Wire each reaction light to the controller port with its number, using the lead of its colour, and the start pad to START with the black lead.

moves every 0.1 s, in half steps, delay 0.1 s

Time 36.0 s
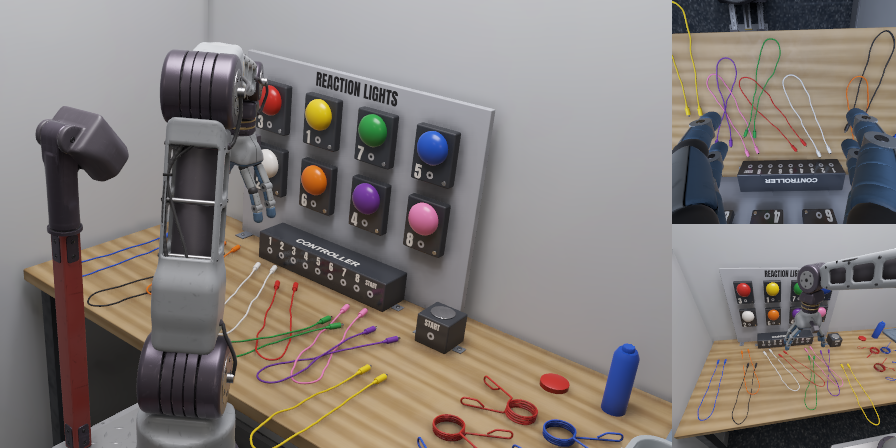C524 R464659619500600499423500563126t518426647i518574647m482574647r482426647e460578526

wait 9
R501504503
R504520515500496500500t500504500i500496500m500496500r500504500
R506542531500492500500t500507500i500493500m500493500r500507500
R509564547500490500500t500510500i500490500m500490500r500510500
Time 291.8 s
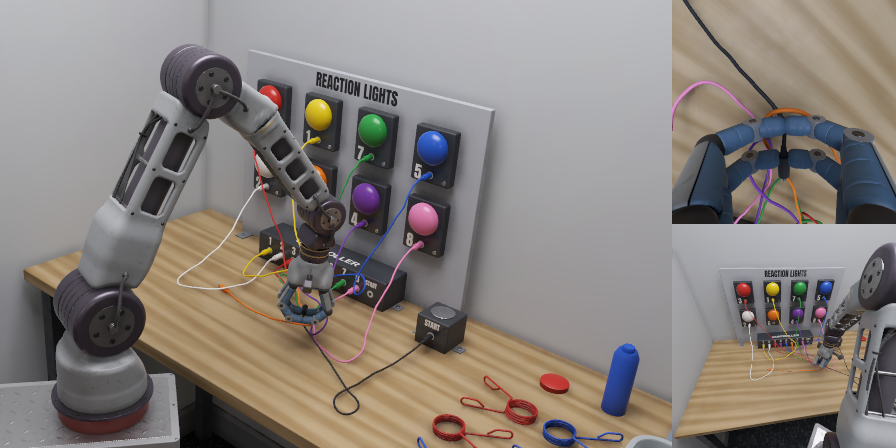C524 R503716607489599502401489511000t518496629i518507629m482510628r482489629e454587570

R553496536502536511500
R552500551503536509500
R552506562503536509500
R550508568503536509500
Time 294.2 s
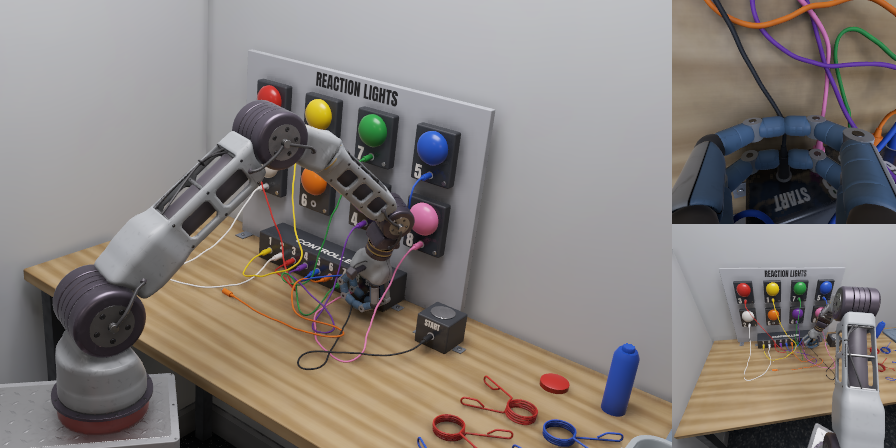C524 R531727647479596518425472560000t518496629i518506629m482510628r482489629e481613591

hold
hold
R504500505
R497500498
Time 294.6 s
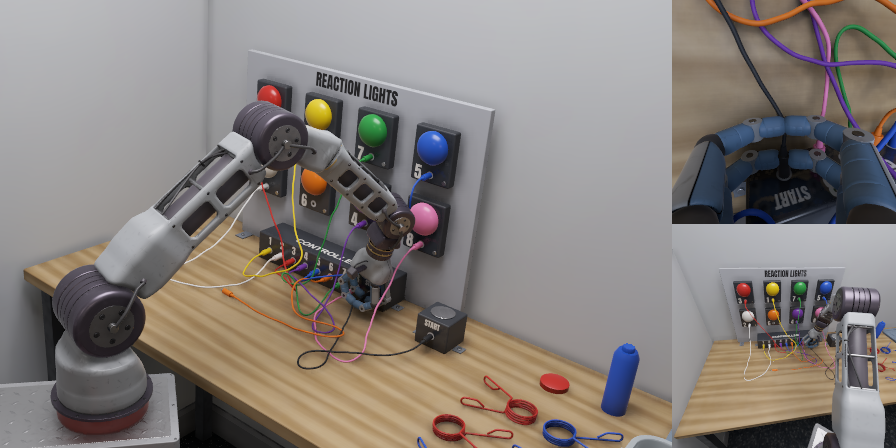C524 R531727647479596518425472560000t518495629i518507630m482510628r482489628e481613591

R497502498
hold
hold
R503500502i500471474r500529478
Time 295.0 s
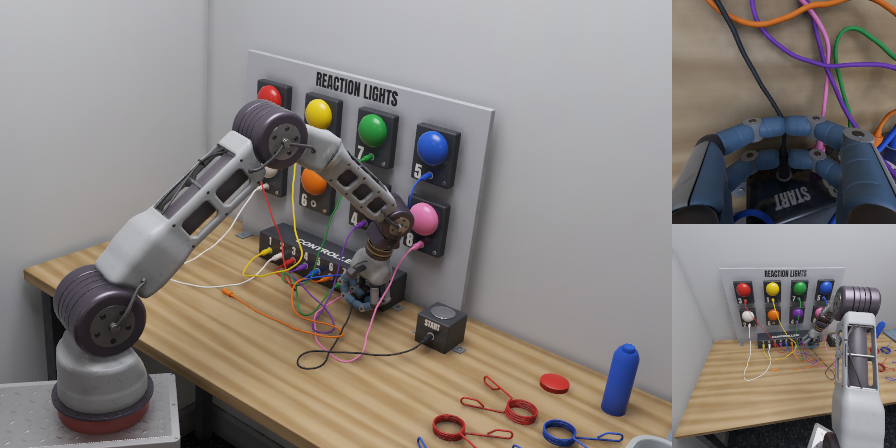C524 R531727647479596518425472560000t518495629i518507630m482510628r482489628e481613591

R505500506t500512490i500478483m500479486r500522486
Rt500497498i500496495m500495497r500506497
R502496504t500487502i500511500m500507502r500494501
R497476498498498499500t500487501i500514501m500509502r500492502
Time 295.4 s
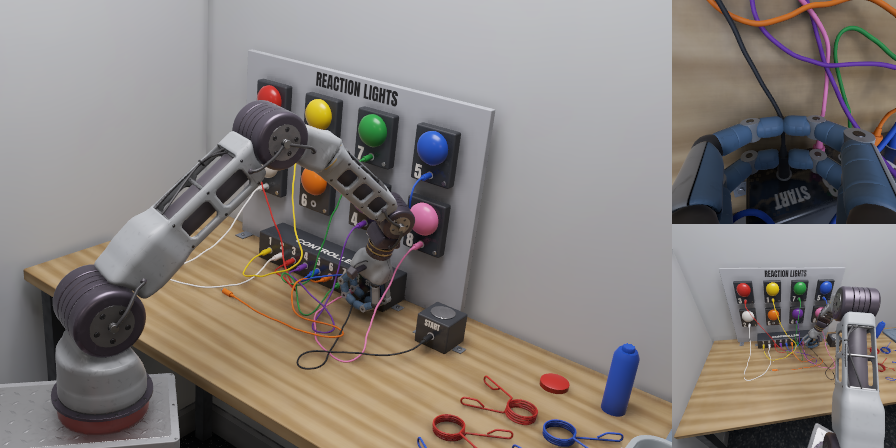C524 R531726647479596518425472560001t518490629i518508628m482512629r482487629e481613591

R489452485498496499500t500488501i500514502m500510502r500492501
R472448456495490497500t500496500i500506501m500505501r500495501
R457460432495484494500r500499500
R447474415492480490500i500499500m500499500r500501500
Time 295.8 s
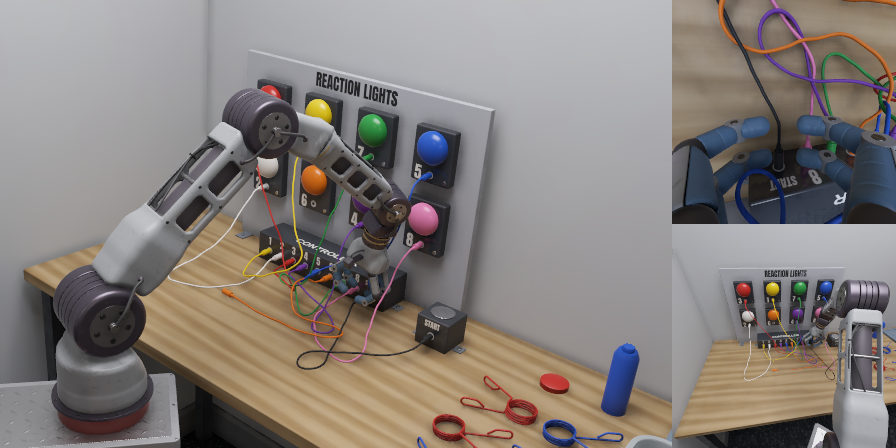C524 R526717639481597514421476556024t518480630i518520630m482520630r482480631e474604585

R443484410491478489500
R439490409492474487500
R438490411494472488500
R435490421494470488500
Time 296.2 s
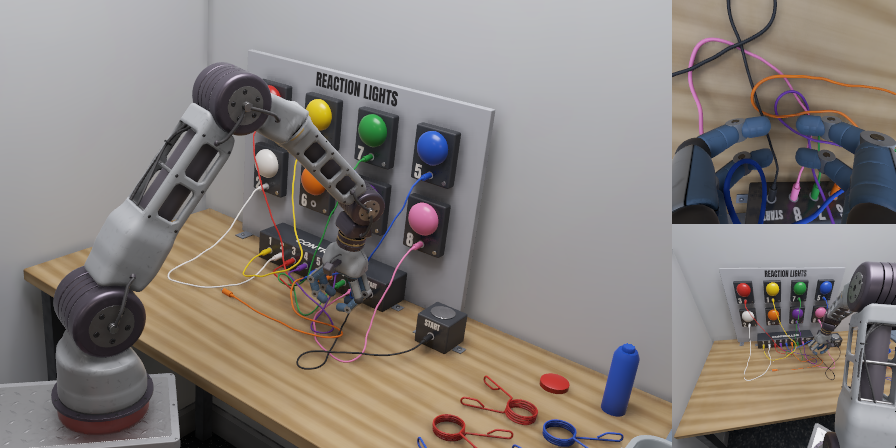C524 R513715620488599507410486541022t518481631i518519630m482519630r482481630e461591575

R432494436494466488500
R429498456495462489500
R429500473496462492500
R432502490496462495500
